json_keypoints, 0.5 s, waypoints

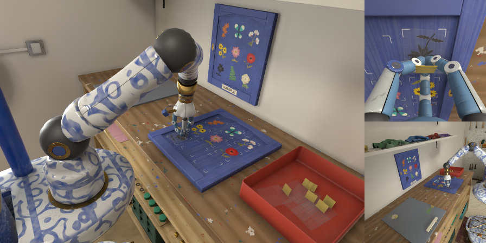R 494 101 33, -6 1 -100, 51 86 -2, 0, tips 0 -6 145, 5 2 146, -8 4 146. Base. Camera 7 -542 593, 51 68 -53, 81 -58 3
{"arm": {"points": [500.5, 100.0, 153.1, 488.5, 92.9, 33.5, 498.7, 110.1, 33.1], "thumb": [0.0, -6.4, 144.9], "index": [4.9, 2.4, 145.6], "middle": [-7.9, 4.0, 146.3]}, "base": [0.0, 0.0, 0.000]}

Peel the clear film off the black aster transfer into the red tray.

{"arm": {"points": [538.7, 105.2, 139.8, 487.5, 85.8, 31.2, 506.2, 119.4, 23.5], "thumb": [0.0, 9.7, 134.9], "index": [-20.6, -10.8, 124.8], "middle": [18.1, -8.0, 126.3]}, "base": [0.1, -0.2, 0.000]}
